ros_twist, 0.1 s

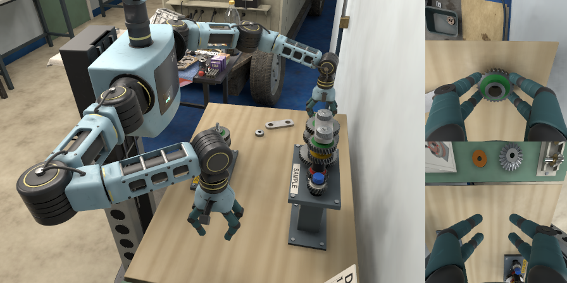R 320 -384 167, 0 0 -100, -100 5 0, 43, tips 19 -30 131, 19 29 131, -19 30 131, -19 -30 131. L 592 338 27, 0 0 -100, 100 -5 0, 42, tips 19 27 130, 19 -31 131, -19 -31 131, -19 28 131. Base. Camera 450 -926 828, -18 78 -60, 98 19 -5

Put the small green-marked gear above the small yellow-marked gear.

right_twist: {linear: {x: 0.000, y: 0.000, z: 0.000}, angular: {x: 0.00, y: 0.00, z: 0.00}}
right_gripper: {position: 0.043}
right_thumb: {thumb_x: 0.000, thumb_y: 0.000, thumb_z: 0.000}
right_index: {index_x: 0.000, index_y: 0.000, index_z: 0.000}
right_middle: {middle_x: 0.000, middle_y: 0.000, middle_z: 0.000}
right_ring: {ring_x: 0.000, ring_y: 0.000, ring_z: 0.000}
left_twist: {linear: {x: -0.142, y: -0.152, z: 0.111}, angular: {x: 0.00, y: 0.00, z: 0.00}}
left_gripper: {position: 0.028}
left_thumb: {thumb_x: 0.000, thumb_y: 0.000, thumb_z: 0.000}
left_index: {index_x: 0.000, index_y: 0.000, index_z: 0.000}
left_middle: {middle_x: 0.000, middle_y: 0.000, middle_z: 0.000}
left_ring: {ring_x: 0.000, ring_y: 0.000, ring_z: 0.000}
cmd_vel: {linear: {x: 0.000, y: 0.000}, angular: {z: 0.00}}
